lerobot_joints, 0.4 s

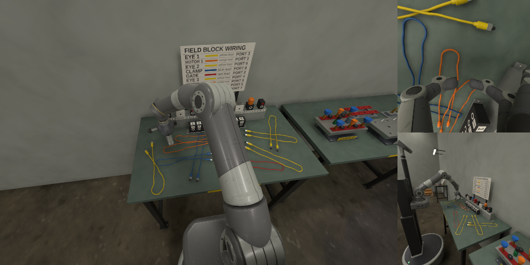R joints -7 50 24 83 -46 55 15, 681 245 67, 13 -2 -99, 96 24 12, 21, tips 0 -24 158, 30 125 157, 0 21 159, -30 124 158. Torso joints 797. Base. Head -8 47. Camera 19 146 816, 67 -9 -73, -14 -99 0
{"j1.pos": -7.1, "j2.pos": 50.0, "j3.pos": 24.5, "j4.pos": 83.0, "j5.pos": -46.2, "j6.pos": 55.2, "j7.pos": 15.0, "grip.pos": 14, "thumb_x.pos": 0.0, "thumb_y.pos": -23.7, "thumb_z.pos": 157.7, "index_x.pos": 30.3, "index_y.pos": 124.5, "index_z.pos": 157.0, "middle_x.pos": 0.0, "middle_y.pos": 20.6, "middle_z.pos": 159.5, "ring_x.pos": -30.3, "ring_y.pos": 123.9, "ring_z.pos": 157.7, "t1.pos": 796.9, "forward.pos": 0.0, "left.pos": 0.0, "turn_left.pos": 0.0, "pan.pos": -7.9, "tilt.pos": 47.1}

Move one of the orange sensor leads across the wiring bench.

{"j1.pos": -11.8, "j2.pos": 53.8, "j3.pos": 20.2, "j4.pos": 82.3, "j5.pos": -45.1, "j6.pos": 51.8, "j7.pos": 29.5, "grip.pos": 12, "thumb_x.pos": 0.0, "thumb_y.pos": -22.7, "thumb_z.pos": 158.0, "index_x.pos": 30.3, "index_y.pos": 125.9, "index_z.pos": 155.6, "middle_x.pos": 0.0, "middle_y.pos": 20.0, "middle_z.pos": 159.9, "ring_x.pos": -30.3, "ring_y.pos": 125.3, "ring_z.pos": 156.2, "t1.pos": 797.0, "forward.pos": -0.1, "left.pos": 0.0, "turn_left.pos": 0.0, "pan.pos": -7.9, "tilt.pos": 47.1}
